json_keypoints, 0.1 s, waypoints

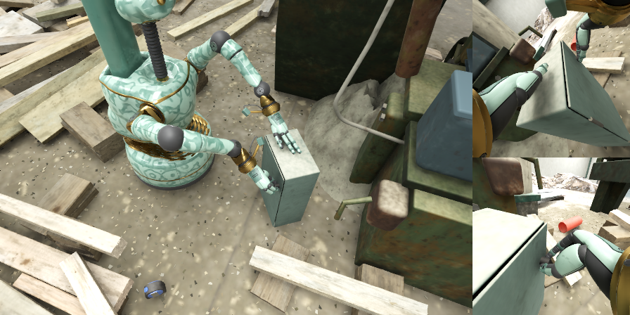R 542 -159 304, 52 38 -76, 59 -81 1, 5, tips 13 25 104, 13 49 105, 5 37 62. L 504 -7 344, 14 -8 -99, -86 49 -16, 25, tips 46 -87 62, 22 -120 82, 4 -130 85. Camera 618 -674 1131, -24 56 -80, 93 38 -1
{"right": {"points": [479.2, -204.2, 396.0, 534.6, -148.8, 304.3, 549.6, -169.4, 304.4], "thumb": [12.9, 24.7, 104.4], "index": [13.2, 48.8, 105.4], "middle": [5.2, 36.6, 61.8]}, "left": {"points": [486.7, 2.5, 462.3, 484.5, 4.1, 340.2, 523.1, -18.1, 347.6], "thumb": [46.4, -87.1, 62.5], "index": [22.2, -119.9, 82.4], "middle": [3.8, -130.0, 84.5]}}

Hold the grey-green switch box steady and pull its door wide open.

{"right": {"points": [466.8, -205.6, 396.4, 526.9, -156.0, 304.6, 537.7, -172.8, 304.8], "thumb": [14.9, 42.2, 98.4], "index": [16.1, 33.0, 98.7], "middle": [5.2, 36.6, 57.7]}, "left": {"points": [487.9, 1.2, 458.9, 483.9, 3.9, 337.0, 521.2, -17.2, 343.0], "thumb": [47.1, -87.4, 62.5], "index": [23.1, -120.4, 80.8], "middle": [2.8, -127.5, 86.9]}}
